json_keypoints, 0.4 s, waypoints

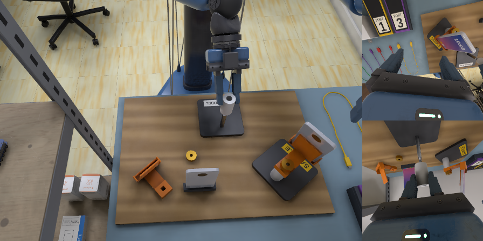R 490 -1 987, 70 4 -71, -5 100 0, 31. L 622 269 1086, 10 -2 -99, -35 -93 -2, 94. Base. Camera 838 -128 1509, -49 1 -87, 5 100 -1
{"right": {"points": [405.6, -5.5, 1072.6, 491.3, -26.3, 987.4, 488.7, 24.4, 987.5]}, "left": {"points": [609.7, 271.6, 1205.6, 602.0, 215.8, 1085.3, 642.4, 322.4, 1087.3]}, "base": [0.0, 0.0, 0.000]}

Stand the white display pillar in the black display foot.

{"right": {"points": [405.6, -4.9, 1036.1, 491.1, -21.7, 950.9, 488.9, 21.0, 951.0]}, "left": {"points": [609.8, 271.5, 1205.6, 602.1, 215.7, 1085.3, 642.5, 322.2, 1087.3]}}
